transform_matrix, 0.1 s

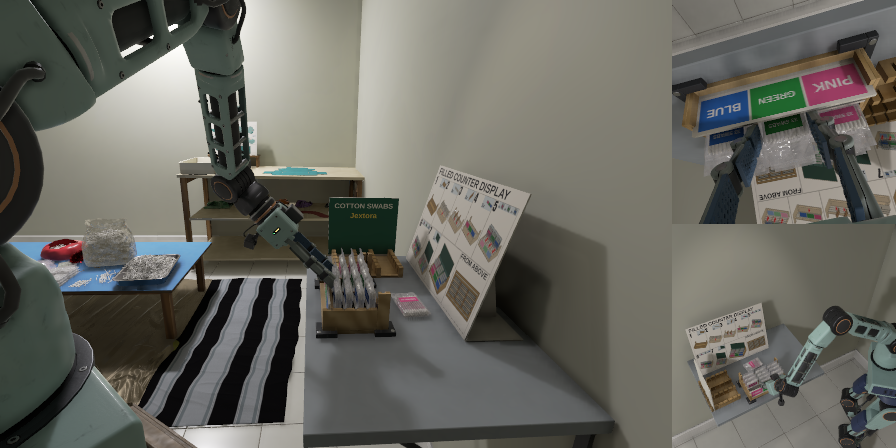R 585 150 84, 45 -54 -71, 75 67 -2, 56. Base. Camera 43 -283 400, 76 58 -28, 61 -79 3
matrix: -0.487 0.746 0.454 0.585 0.520 0.666 -0.535 0.150 -0.702 -0.025 -0.712 0.084; gripper: 0.056
base: 0.000 0.000 0.000

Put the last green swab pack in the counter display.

matrix: -0.488 0.745 0.454 0.585 0.519 0.666 -0.535 0.150 -0.701 -0.026 -0.712 0.085; gripper: 0.059
